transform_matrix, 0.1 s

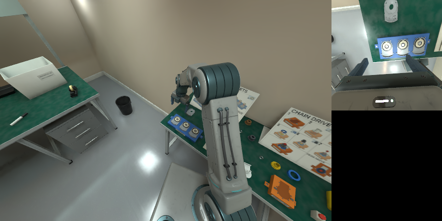R 527 300 178, -1 0 -100, -31 -95 0, 110. Base. Camera -5 180 768, 60 25 -76, 39 -92 0
matrix: 0.950 -0.313 -0.005 0.527 -0.313 -0.950 0.003 0.300 -0.006 -0.001 -1.000 0.178; gripper: 0.110
base: 0.000 0.000 0.000

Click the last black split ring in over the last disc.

done
